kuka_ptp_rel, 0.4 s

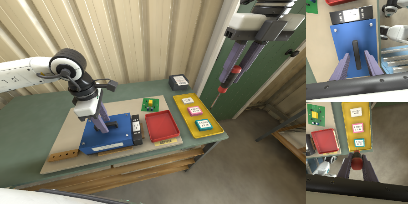R joints 118 35 -93 82 -69 107 -136, 485 -203 309, 0 0 -100, 8 -100 0, 29. L joints 94 62 -87 127 -84 94 -5, 357 242 127, 0 0 -100, -94 -34 0, 47. Torso joints 376. Base. Head 8 45. Camera 151 11 497, 70 10 -71, 14 -99 0

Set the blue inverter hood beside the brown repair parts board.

R: GRIP(0.0)
L: PTP_REL {A1 -1.45, A2 -0.04, A3 -0.78, A4 0.10, A5 -1.75, A6 -1.18, A7 0.00}
L: GRIP(6.9)
